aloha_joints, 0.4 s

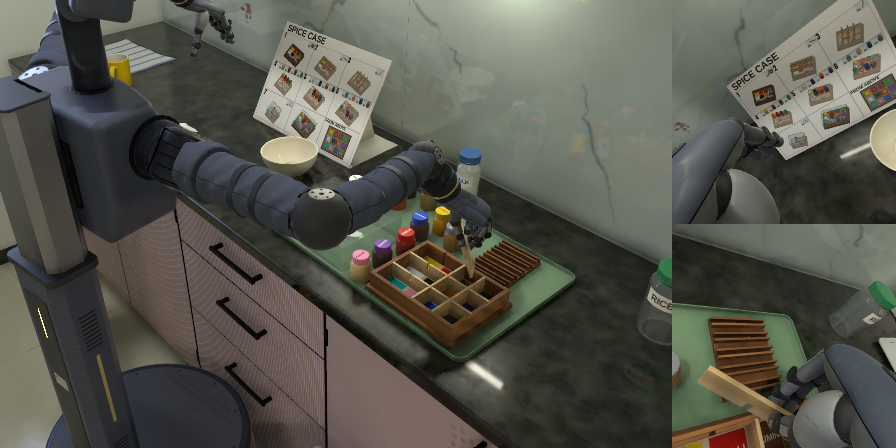R joints 53 96 -59 101 60 -65 66, 446 -611 110, 0 3 -100, 63 -78 -2, 0, tips 15 39 125, 24 54 126, 6 55 125, -10 43 56, -22 41 51. L joints 107 44 -70 116 80 -102 69, 479 149 334, 0 0 -100, -100 0 0, 96, tips 15 12 123, 21 -106 124, 4 -106 125, -13 -107 122, -28 -104 102. Torso joints 633. Base. Camera -621 -1148 960, 63 52 -57, 64 -77 0
[1.870, 0.767, -1.218, 2.029, 1.393, -1.774, 1.200, 1.00, 0.015, 0.012, 0.123, 0.021, -0.106, 0.124, 0.004, -0.106, 0.125, -0.013, -0.107, 0.122, -0.028, -0.104, 0.102, 0.920, 1.678, -1.029, 1.761, 1.055, -1.138, 1.155, 0.00, 0.015, 0.039, 0.125, 0.024, 0.054, 0.126, 0.006, 0.055, 0.125, -0.010, 0.043, 0.056, -0.022, 0.041, 0.051, 0.633, 0.000, 0.000, 0.000]

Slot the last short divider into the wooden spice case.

[1.870, 0.767, -1.218, 2.029, 1.393, -1.774, 1.200, 1.00, 0.015, 0.012, 0.123, 0.021, -0.106, 0.124, 0.004, -0.106, 0.125, -0.013, -0.107, 0.122, -0.028, -0.104, 0.102, 0.920, 1.667, -1.003, 1.872, 1.001, -1.392, 1.491, 0.00, 0.017, 0.055, 0.119, 0.022, 0.045, 0.122, 0.005, 0.049, 0.122, -0.011, 0.042, 0.057, -0.021, 0.041, 0.051, 0.633, 0.000, 0.000, 0.000]
